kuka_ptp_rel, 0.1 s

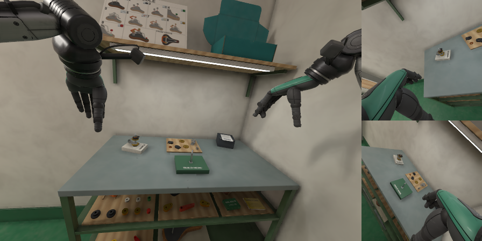R joints 12 88 62 94 90 -115 2, 339 -518 1211, 0 0 -100, 100 0 0, 92, tips 15 -12 123, 19 106 124, 4 85 123, -13 92 123, -28 98 105. L joints 125 13 -76 76 74 -97 61, 563 -28 1164, 0 0 -100, -100 0 0, 96, tips 15 12 123, 21 -106 124, 4 -106 125, -13 -107 122, -28 -104 102. Torso joints 187. Base. Camera 173 -48 1280, 81 -52 -27, -51 -85 10

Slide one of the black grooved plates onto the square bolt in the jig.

R: GRIP(70.9)
R: SET_middle({middle_x -0.2, middle_y -3.1, middle_z -8.3})
R: SET_ring({ring_x 0.8, ring_y -1.0, ring_z -19.4})
R: SET_little({little_x 1.4, little_y -13.4, little_z -25.4})
